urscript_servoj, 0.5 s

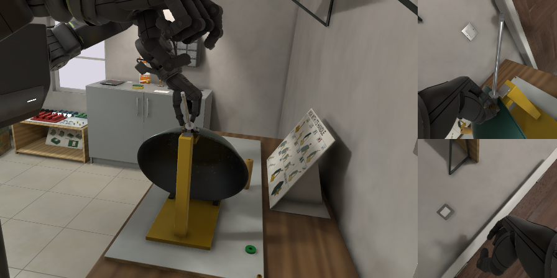R joints 73 59 -42 113 40 -69 45, 601 -282 508, 64 0 -77, 77 0 64, 10, tips 14 23 90, 14 56 92, 5 36 62, -9 34 55, -18 33 50. L joints 128 36 -125 119 72 -55 81, 509 99 317, 1 0 -100, -99 14 -1, 1, tips 13 -30 105, 13 -49 106, 6 -37 58, -8 -34 52, -18 -34 46. Torso joints 786. Base. Camera 661 -631 538, -12 94 -33, 99 15 8
servoj([1.2772, 1.0371, -0.7256, 1.9801, 0.6999, -1.1987, 0.7777]) # right
rq_move(223) # right
set_thumb([0.014, 0.023, 0.090]) # right
set_index([0.014, 0.056, 0.092]) # right
set_middle([0.005, 0.036, 0.062]) # right
set_ring([-0.009, 0.034, 0.055]) # right
set_little([-0.018, 0.033, 0.050]) # right
servoj([2.2259, 0.6327, -2.1757, 2.0754, 1.2597, -0.9667, 1.4102]) # left
rq_move(253) # left
set_thumb([0.013, -0.030, 0.105]) # left
set_index([0.013, -0.049, 0.106]) # left
set_middle([0.006, -0.037, 0.058]) # left
set_ring([-0.008, -0.034, 0.052]) # left
set_little([-0.018, -0.034, 0.046]) # left
set_torso([0.786])
set_base([0.000, 0.000, 0.0000])

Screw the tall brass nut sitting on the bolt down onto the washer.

servoj([1.2768, 1.0380, -0.7252, 1.9803, 0.7006, -1.1981, 0.7776]) # right
set_middle([0.005, 0.036, 0.061]) # right
set_little([-0.018, 0.033, 0.049]) # right
servoj([2.2282, 0.5706, -2.1657, 2.0665, 1.2696, -1.0907, 1.6252]) # left
rq_move(239) # left
set_thumb([0.013, -0.027, 0.105]) # left
set_index([0.012, -0.053, 0.106]) # left
set_ring([-0.008, -0.035, 0.052]) # left
set_base([0.000, 0.000, -0.0002])
